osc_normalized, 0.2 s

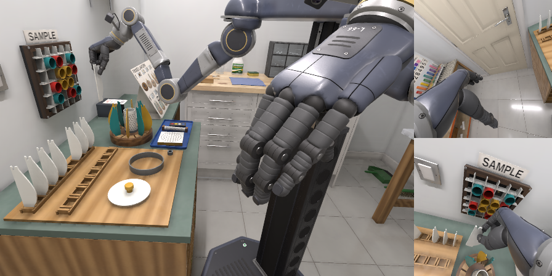R 496 -532 308, 24 24 -94, 78 -63 4, 0, tips 15 39 124, 17 52 125, 6 45 63, -10 43 56, -22 42 51. L 361 311 359, 0 0 -100, -100 0 0, 96, tips 15 12 123, 21 -106 124, 4 -106 125, -13 -107 122, -28 -104 102. Base. Camera 537 449 485, -43 -79 -44, -89 46 5

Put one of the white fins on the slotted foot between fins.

[-0.140, -0.197, 0.015, 0.003, -0.011, 0.223, 1.00, 0.000, 0.000, 0.000, 0.000, 0.000, 0.000, 0.000, 0.000, 0.000, 0.000, 0.000, 0.000, 0.000, 0.000, 0.000, 0.000, 0.000, 0.000, 0.000, 0.000, 0.000, -1.00, 0.000, 0.000, 0.000, 0.000, 0.000, 0.000, 0.000, 0.000, 0.000, 0.000, 0.000, 0.000, 0.000, 0.000, 0.000, 0.000, 0.000, 0.000]
